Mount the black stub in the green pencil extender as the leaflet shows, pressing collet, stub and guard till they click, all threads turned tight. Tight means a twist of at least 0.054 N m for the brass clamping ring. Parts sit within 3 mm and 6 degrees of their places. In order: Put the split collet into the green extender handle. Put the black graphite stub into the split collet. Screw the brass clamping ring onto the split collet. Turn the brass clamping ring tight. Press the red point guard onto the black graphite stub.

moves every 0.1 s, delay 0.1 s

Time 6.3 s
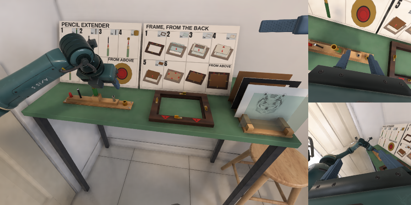C538 R548513315403507523524518595110e605578274 L459575370508581559599500487049e396558299

L501521505
L501520504501500501500
L500519502
L500517501
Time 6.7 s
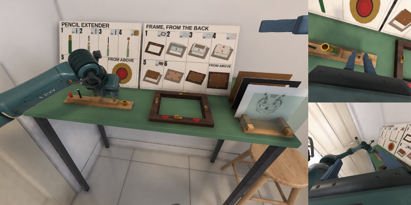C538 R548513315403507523524518595110e605578274 L459585372508580559599501486024e396562298

L500512500
hold
hold
L500500500500500500477
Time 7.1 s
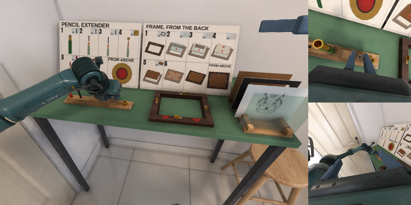C538 R548513315403507523524518595110e605578274 L459589372508580559599501486024e395564297

hold
hold
hold
hold
